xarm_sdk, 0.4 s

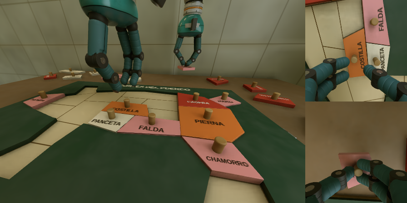R 638 -136 81, 0 -1 -100, -5 -100 1, 2, tips 0 -10 145, 12 9 146, -12 8 146. L 385 57 76, 0 0 -100, -93 38 0, 20, tips 0 19 146, 12 -18 147, -12 -18 147. Base. Head 0 28. Camera 193 0 132, 88 0 -47, 0 -100 0
right.set_servo_cartesian([638.1, -136.5, 80.7, 179.7, 0.2, -3.0])
right.set_gripper_position(12)
right.move_thumb(0.0, -10.4, 145.0)
right.move_index(11.5, 9.4, 146.4)
right.move_middle(-11.5, 7.5, 146.4)
left.set_servo_cartesian([384.8, 56.7, 76.5, -179.8, 0.0, -112.1])
left.set_gripper_position(136)
left.move_thumb(0.0, 19.4, 145.8)
left.move_index(11.5, -17.7, 146.6)
left.move_middle(-11.5, -18.0, 146.6)
base.move(0.0, 0.0, 0.0)
head.move(-0.1, 28.0)

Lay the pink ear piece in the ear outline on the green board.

right.set_servo_cartesian([638.2, -136.6, 80.6, 179.7, 0.2, -3.0])
right.set_gripper_position(0)
right.move_thumb(0.0, -6.5, 143.6)
right.move_index(11.5, 5.7, 144.8)
right.move_middle(-11.5, 4.4, 145.1)
left.set_servo_cartesian([384.8, 56.8, 79.5, -179.9, 0.1, -112.1])
left.set_gripper_position(138)
left.move_thumb(0.0, 19.5, 145.8)
left.move_index(11.5, -17.9, 146.6)
left.move_middle(-11.5, -17.7, 146.6)
base.move(0.0, 1.7, 0.0)
